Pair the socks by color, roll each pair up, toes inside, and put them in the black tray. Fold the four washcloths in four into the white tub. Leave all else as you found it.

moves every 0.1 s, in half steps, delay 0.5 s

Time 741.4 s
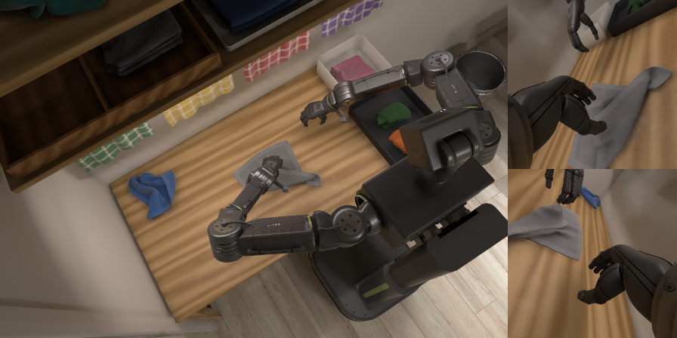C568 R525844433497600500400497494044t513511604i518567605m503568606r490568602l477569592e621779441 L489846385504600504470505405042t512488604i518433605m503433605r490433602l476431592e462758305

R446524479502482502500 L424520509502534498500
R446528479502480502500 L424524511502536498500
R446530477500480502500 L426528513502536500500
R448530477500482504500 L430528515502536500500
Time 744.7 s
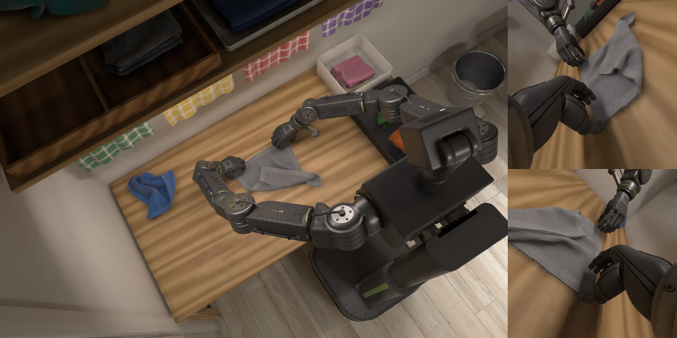C568 R498865422494600498407493463044t513511604i518567605m503568606r490568602l477569592e589795422 L451865392506600504423507436042t512488604i518433605m503433605r490433602l476431592e469784329

R498504498t501520497i500491499m500495499 L508502503t501490499i500504500m500502499r500505500
R496502498t503531491i499485497m500492498r500496500l500496500 L510502503t501485498i500506500m500503499r500504500
R496502498t503531489i499483496m500489498r500496500l500496500 L509502505t501490499i500504500r500503500l501502500
R496500498i500485496m500490498r500494500l500494500 L510500503t501488498i500507499m500505500r500503500l501503500
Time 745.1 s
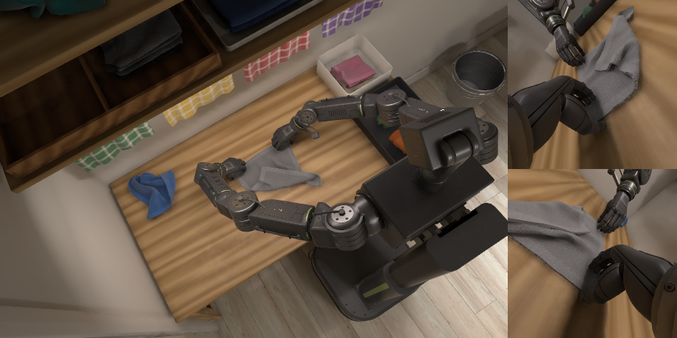C568 R498868422494600498407493463043t513511604i518567605m503567606r490568602l477569592e588797420 L451868392506600504423507436042t512488604i518433605m503433605r490433602l476431592e471787331

R497500496t501509497i500489497m500492499r500493500l500493500 L510498503t501491498i499507499m500505500r500504500l500504500
Rt500507498r500494500l500494500 L510498503t500492498i499506499m500505500r500504500l500504500
R497500496t500509496i499488496m500494499r500495500l500496500 L508498503t500494499i500506499m500504500r500504500l500504500
R496500498i500487497m501494499r500496500l500496500 L508500503m500504500r500504500l500504500
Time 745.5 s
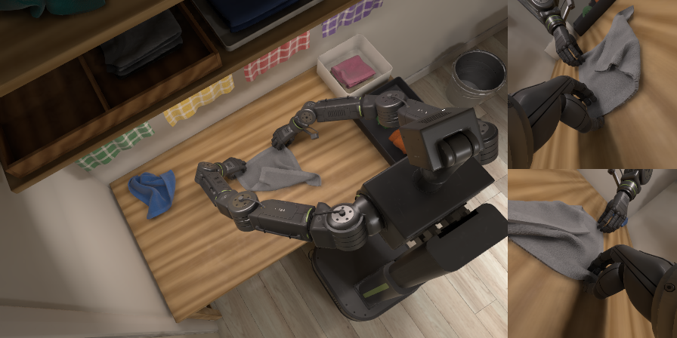C568 R497869422494600498407493463010t514535599i517556604m503560604r490561602l477563592e587797419 L451869392506600504423507436028t513478603i518438605m503437604r490439603l476437592e471787332

R497500496t501511495i500486496m501493499 L508500503t500497500i500504500m500504500
R497500496t501514493i500485495m500493498r500498500 L510500503t500497499i500504500m500504500r500503500l500503500
R497500496t501516492i499484494m500493498r500498500l500498500 L510498503t500496499i500504500m500504500r500503500l500503500
R497500496i499483494m500493498r500498500 L510500503t500495499i500504499r500503500l500503500
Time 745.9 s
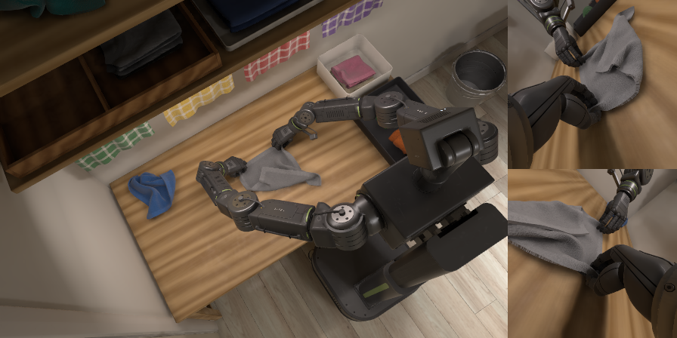C568 R496869421494600498407493463002t515540599i517554604m503554604r490554602l477555592e586797418 L453869393506600504423507436011t514468601i517445604m503442604r490443603l477442592e471787332

R497500496t501517492r500498500l500498500 L508500503i500504499m500503500r500503500l500503500
Rt501517491i499482493m500493497 L508500503t500494498i500505498
Rt501518491i499481493m500492497r500498500l501498500 Li500505499m500503500r500502500l500502500
R500502498 Lt500494498
